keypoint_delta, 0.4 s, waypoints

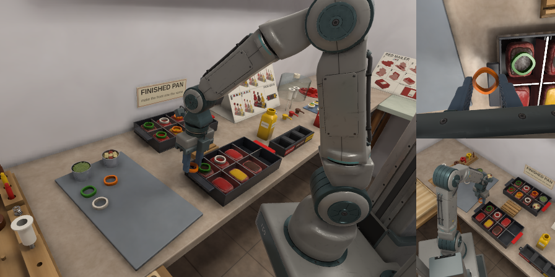R 8 483 611, -1 100 0, 71 1 70, 39. Base. Camera 578, 6 53 85, 99 -12 0

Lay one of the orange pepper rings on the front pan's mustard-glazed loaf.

R623503535504501505498500497 B500500500
